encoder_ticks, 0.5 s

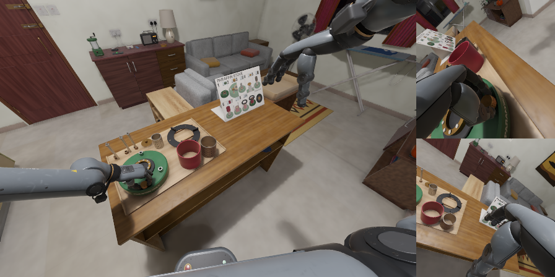R joints 36 91 6 114 -83 90 -157, 439 -244 486, 0 0 -100, 97 25 1, 96, tips 17 -13 122, 29 106 123, 6 107 125, -18 107 121. L joints 101 86 -142 129 88 -3 -15, 432 237 83, 1 0 -100, -49 87 -1, 20, tips 17 -27 123, 25 -64 125, 6 -63 124, -14 -43 56. Torso joints 705. Camera 129 -9 660, 68 -8 -73, -12 -99 0
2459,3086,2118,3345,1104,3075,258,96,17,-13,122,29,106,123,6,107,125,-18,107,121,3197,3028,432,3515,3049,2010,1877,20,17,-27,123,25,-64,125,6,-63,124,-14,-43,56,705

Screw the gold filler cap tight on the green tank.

2459,3086,2118,3344,1105,3076,258,96,17,-13,122,29,106,124,6,107,125,-18,107,121,3024,3061,712,3462,3412,1814,1434,5,20,-52,115,24,-50,120,6,-51,119,-13,-43,56,705
